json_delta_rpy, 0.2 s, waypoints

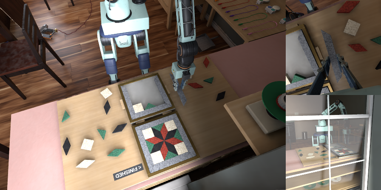R 464 264 64, 0 1 -100, -10 100 1, 26. Base. Camera 960 16 870, -51 5 -86, 16 99 -4

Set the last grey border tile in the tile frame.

{"arm": {"position": {"x": -7.8, "y": -16.3, "z": 14.0}, "rotation": {"roll": 0.0, "pitch": 0.0, "yaw": -8.5}, "grip": 0.13}, "base": {"forward": -0.1, "left": 0.2, "turn_left": 0.0}}
